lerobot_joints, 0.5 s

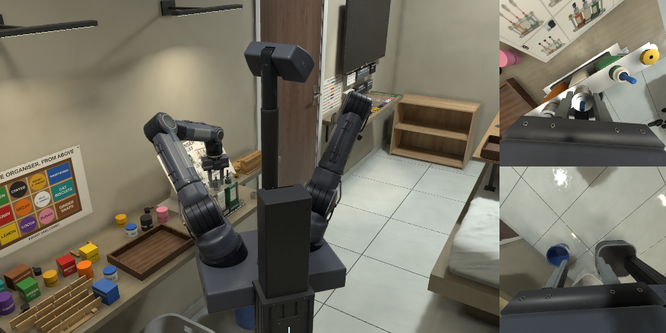R joints 34 15 8 95 -22 63 70, 402 -441 196, 0 1 -100, -100 -4 0, 55. L joints 3 42 34 91 -43 69 50, 489 83 167, 0 -1 -100, 6 -100 1, 37. Torso joints 580. Base. Camera -1138 338 982, 88 -22 -41, -25 -97 -2
{"right_j1.pos": 33.8, "right_j2.pos": 15.0, "right_j3.pos": 8.2, "right_j4.pos": 94.7, "right_j5.pos": -22.3, "right_j6.pos": 63.0, "right_j7.pos": 70.3, "right_grip.pos": 50, "left_j1.pos": 3.0, "left_j2.pos": 42.2, "left_j3.pos": 33.5, "left_j4.pos": 90.5, "left_j5.pos": -43.3, "left_j6.pos": 68.7, "left_j7.pos": 50.2, "left_grip.pos": 33, "t1.pos": 580.3, "forward.pos": 0.0, "left.pos": 0.0, "turn_left.pos": 0.0}

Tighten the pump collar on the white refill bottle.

{"right_j1.pos": 33.8, "right_j2.pos": 15.1, "right_j3.pos": 8.2, "right_j4.pos": 94.7, "right_j5.pos": -22.3, "right_j6.pos": 62.9, "right_j7.pos": 70.4, "right_grip.pos": 50, "left_j1.pos": 10.5, "left_j2.pos": 46.9, "left_j3.pos": 45.7, "left_j4.pos": 90.8, "left_j5.pos": -51.8, "left_j6.pos": 73.9, "left_j7.pos": -7.7, "left_grip.pos": 0, "t1.pos": 581.0, "forward.pos": 0.0, "left.pos": 0.1, "turn_left.pos": 0.0}
